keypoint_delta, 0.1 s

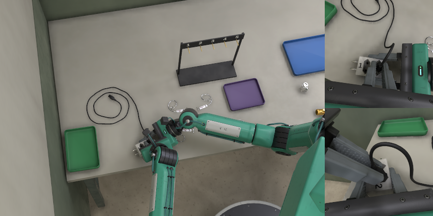R -31 1683 574, -80 44 -41, -46 0 89, 45. L -17 1643 577, -28 79 54, 89 0 45, 13. Camera 2504, 2 91 40, 100 -2 0

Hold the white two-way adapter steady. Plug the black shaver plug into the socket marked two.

R500503500496500509505500491 L500514500489500494512500506
